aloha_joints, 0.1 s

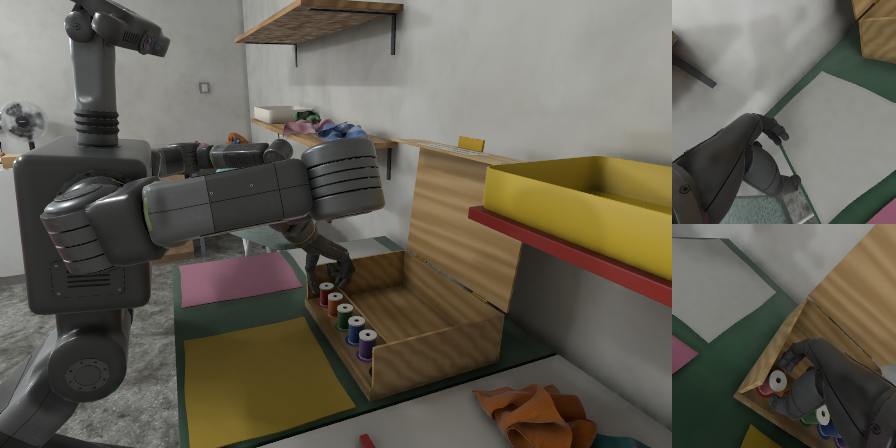R joints 110 24 -114 123 51 -74 105, 436 -30 66, 0 0 -100, 100 8 0, 44, tips 15 18 124, 24 76 125, 7 77 125, -10 40 62, -22 39 56. L joints 81 68 -73 108 66 -62 33, 531 312 107, 0 0 -100, -98 17 0, 56, tips 15 -11 125, 24 -82 126, 6 -82 125, -10 -40 66, -22 -39 60. Torso joints 219. Base. Camera 147 -816 492, 35 88 -32, 93 -37 -1
[1.416, 1.179, -1.273, 1.879, 1.151, -1.085, 0.579, 0.58, 0.015, -0.011, 0.125, 0.024, -0.082, 0.126, 0.006, -0.082, 0.125, -0.010, -0.040, 0.066, -0.022, -0.039, 0.060, 1.912, 0.411, -1.986, 2.142, 0.896, -1.285, 1.835, 0.46, 0.015, 0.018, 0.124, 0.024, 0.076, 0.125, 0.007, 0.077, 0.125, -0.010, 0.040, 0.062, -0.022, 0.039, 0.056, 0.219, 0.000, 0.000, 0.000]

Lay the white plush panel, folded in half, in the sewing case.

[1.412, 1.169, -1.275, 1.865, 1.146, -1.079, 0.575, 0.61, 0.015, -0.010, 0.125, 0.024, -0.084, 0.125, 0.006, -0.084, 0.125, -0.010, -0.041, 0.065, -0.021, -0.039, 0.060, 2.007, 0.433, -1.940, 2.161, 1.017, -1.291, 1.786, 0.61, 0.015, 0.010, 0.124, 0.024, 0.084, 0.126, 0.007, 0.084, 0.125, -0.010, 0.041, 0.063, -0.021, 0.039, 0.058, 0.218, 0.000, 0.000, 0.000]
